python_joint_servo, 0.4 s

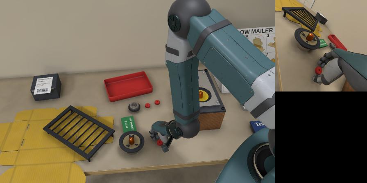R joints 14 63 131 -51 0, 435 -76 15, 0 0 -100, 97 -24 0, 36, tips 15 22 125, 24 72 125, 7 72 125. Torso joints 795. Base. Camera 110 386 839, 49 -53 -69, -75 -66 -3
arm.servo_j([0.241, 1.108, 2.285, -0.898, 0.005])
arm.gripper.move(0.036)
arm.move_thumb(0.015, 0.022, 0.125)
arm.move_index(0.024, 0.072, 0.125)
arm.move_middle(0.007, 0.072, 0.125)
torso.move(0.795)
base.move(0.000, 0.000, 0.000)

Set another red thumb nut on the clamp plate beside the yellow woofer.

arm.servo_j([0.240, 1.114, 2.279, -0.900, 0.006])
arm.gripper.move(0.022)
arm.move_thumb(0.015, 0.031, 0.125)
arm.move_index(0.024, 0.064, 0.125)
arm.move_middle(0.007, 0.063, 0.125)
